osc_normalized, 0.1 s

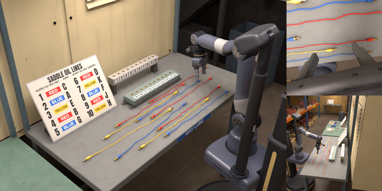R 444 -50 989, -13 -6 -99, 37 -93 1, 79. Base. Camera -729 1206 1937, 68 -49 -54, -59 -81 0

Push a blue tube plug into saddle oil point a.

[-0.029, 0.097, -0.015, -0.037, 0.063, 0.193, 0.22, 0.000, 0.000, 0.000]
